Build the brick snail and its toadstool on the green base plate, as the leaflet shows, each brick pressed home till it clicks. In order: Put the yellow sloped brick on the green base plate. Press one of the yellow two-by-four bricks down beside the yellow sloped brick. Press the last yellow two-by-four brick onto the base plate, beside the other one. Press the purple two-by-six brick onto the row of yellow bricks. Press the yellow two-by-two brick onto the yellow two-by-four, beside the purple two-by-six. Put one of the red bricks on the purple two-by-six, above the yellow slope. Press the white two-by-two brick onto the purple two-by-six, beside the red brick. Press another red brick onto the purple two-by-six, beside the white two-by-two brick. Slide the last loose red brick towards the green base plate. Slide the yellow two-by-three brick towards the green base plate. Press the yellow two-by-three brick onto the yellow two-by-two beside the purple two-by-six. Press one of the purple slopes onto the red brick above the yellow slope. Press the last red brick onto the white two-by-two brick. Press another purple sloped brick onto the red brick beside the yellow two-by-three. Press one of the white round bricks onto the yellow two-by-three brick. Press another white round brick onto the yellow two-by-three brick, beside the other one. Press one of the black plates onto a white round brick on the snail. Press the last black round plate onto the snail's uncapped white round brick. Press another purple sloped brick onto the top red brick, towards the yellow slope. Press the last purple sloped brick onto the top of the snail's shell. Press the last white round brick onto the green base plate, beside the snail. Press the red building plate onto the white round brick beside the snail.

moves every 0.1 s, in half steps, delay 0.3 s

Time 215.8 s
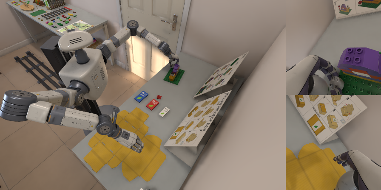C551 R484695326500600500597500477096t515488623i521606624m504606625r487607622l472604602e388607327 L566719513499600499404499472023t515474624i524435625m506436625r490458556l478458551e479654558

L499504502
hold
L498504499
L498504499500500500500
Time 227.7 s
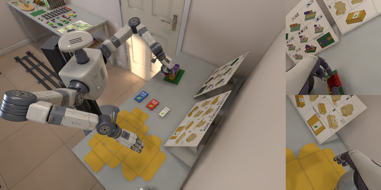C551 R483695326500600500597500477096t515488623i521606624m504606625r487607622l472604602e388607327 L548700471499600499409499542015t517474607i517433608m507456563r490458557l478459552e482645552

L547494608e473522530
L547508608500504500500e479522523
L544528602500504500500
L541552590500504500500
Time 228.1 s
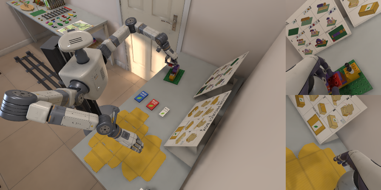C551 R484695326500600500597500477096t515488623i521606624m504606625r487607622l472604602e388607327 L559696496498600500411499545016t517474607i517433608m507455562r490458556l478458551e475649559

L529568566
L518576540
L508568517
L503556505
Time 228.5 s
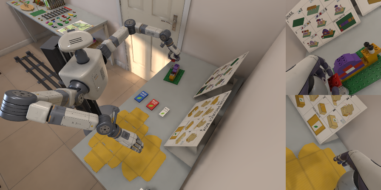C551 R484695326500600500597500477096t515488623i521606624m504606625r487607622l472604602e388607327 L566707512498600499412499547016t517474607i517433608m507455562r490458556l478458551e473655562

L500538500
L498524499
hold
hold
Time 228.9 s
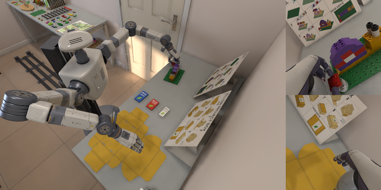C551 R484695326500600500597500477096t515488623i521606624m504606625r487607622l472604602e388607327 L566717513498600500412499547016t517474607i517433608m507455562r490458556l478458551e474659562

L500500500
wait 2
L502510499501504498500
L502518499502506499500
L502518499502504499500
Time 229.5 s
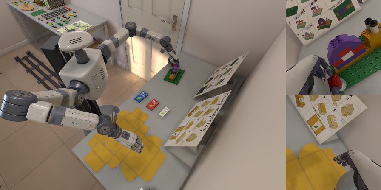C551 R484695326500600500597500477096t515488623i521606624m504606625r487607622l472604602e388607327 L566718513499600500412499547016t517474607i517433608m507455562r490458556l478458551e474659562

L502510499
L499506502
hold
hold
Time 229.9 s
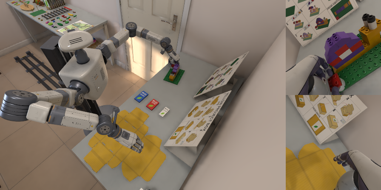C551 R483695326500600500597500477096t515488623i521606624m504606625r487607622l472604602e388607327 L567720513500600501413499549016t517474607i517432608m507455562r490458556l478458551e474660562

L498506501e500496500
Le498496501
L497506503
L498510501
L499514502
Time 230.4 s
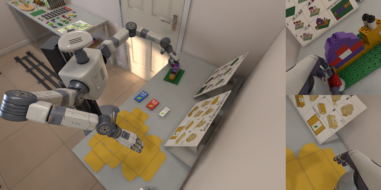C551 R483695326500600500597500477096t515488623i521606624m504606625r487607622l472604602e388606327 L567720513500600501413500549016t517474606i517432608m507455562r490458556l478458551e474659562

L495528503501500502500
L493542504503500505500
L493544504t500490498i502512495r500499499l500500499
hold
L496538505
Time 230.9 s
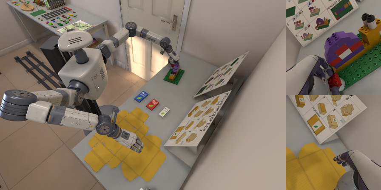C551 R483695326500600500597500477096t515488623i521606624m504606625r487607622l472604602e388606327 L567721513501600501413500549016t517474605i517431608m507455562r490458556l478458551e474660562

hold
hold
L497518503502500501500
L497502503503498497500
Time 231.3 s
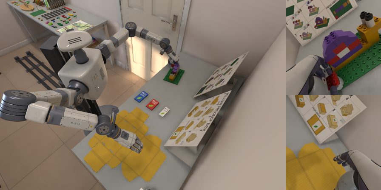C551 R483695325500600500597500477096t515488623i521606624m504606625r487607622l472604602e388606327 L566722513500600501413499549016t516473603i517430608m507455562r490457555l478458551e474660562

L497500503
Li502511496
L498504501t502489496i501508498
L500504500
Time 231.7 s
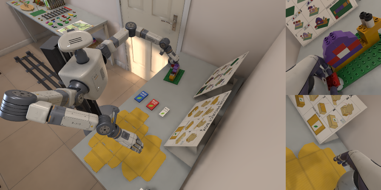C551 R484695326500600500597500477096t515488623i521606624m504606625r487607622l472604602e388606327 L566721513501600503412500548015t515474606i517434607m507455562r490457555l478458551e473660563

hold
L502504501
hold
L501506502
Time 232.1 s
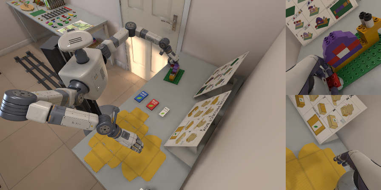C551 R483695326500600500597500477096t515488623i521606624m504606625r487607622l472604602e388606327 L566721513501600503412500548015t516474607i517434607m507455562r490457555l478458551e473660563

L499508502
L498512501
L495526503501500502500
L493540504501500504500t501489494i501508498e503498497
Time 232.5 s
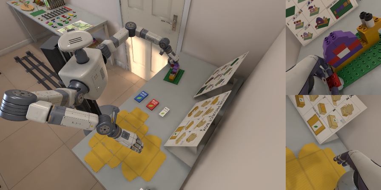C551 R483695326500600500597500477096t515488623i521606624m504606625r487607622l472604602e388606327 L566721513501600503412500548015t516474607i517434607m507455562r490457555l478458551e473660563

L493538504e502502499
Lt502491498i502512497e502504499
hold
hold
